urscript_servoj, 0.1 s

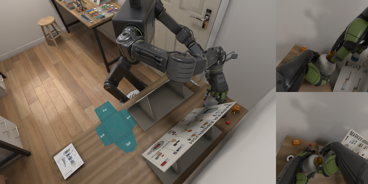R joints 104 36 -119 102 67 -90 128, 515 -247 145, 0 1 -100, 49 -87 -1, 40, tips 15 19 124, 24 74 126, 7 74 125, -10 41 65, -22 40 59. L joints 52 -2 -73 53 105 -19 14, 515 -242 68, -30 -86 -42, -94 33 0, 59, tips 15 -10 124, 21 -83 125, 4 -85 126, -13 -84 122, -28 -80 109. Torso joints 434. Base. Camera 297 -790 825, -24 55 -80, 96 27 -9
servoj([1.8198, 0.6360, -2.0728, 1.7870, 1.1663, -1.5634, 2.2416]) # right
rq_move(150) # right
set_thumb([0.015, 0.019, 0.124]) # right
set_index([0.024, 0.074, 0.126]) # right
set_middle([0.007, 0.074, 0.125]) # right
set_ring([-0.010, 0.041, 0.065]) # right
set_little([-0.022, 0.040, 0.059]) # right
servoj([0.8992, -0.0414, -1.2680, 0.9279, 1.8303, -0.3318, 0.2438]) # left
rq_move(98) # left
set_thumb([0.015, -0.010, 0.124]) # left
set_index([0.021, -0.083, 0.125]) # left
set_middle([0.004, -0.085, 0.126]) # left
set_ring([-0.013, -0.084, 0.122]) # left
set_little([-0.028, -0.080, 0.109]) # left
set_torso([0.434])
set_base([0.000, 0.000, 0.0000])

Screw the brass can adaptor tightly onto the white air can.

servoj([1.8779, 0.7641, -2.1298, 1.9197, 1.0122, -1.3228, 1.9224]) # right
rq_move(149) # right
set_index([0.024, 0.075, 0.126]) # right
set_ring([-0.010, 0.040, 0.066]) # right
servoj([0.9054, -0.0368, -1.2762, 0.9369, 1.8265, -0.3286, 0.2620]) # left
rq_move(138) # left
set_thumb([0.017, -0.032, 0.122]) # left
set_index([0.021, -0.072, 0.124]) # left
set_middle([0.004, -0.079, 0.124]) # left
set_ring([-0.013, -0.081, 0.121]) # left
set_torso([0.432])
set_base([0.000, 0.000, -0.0001])
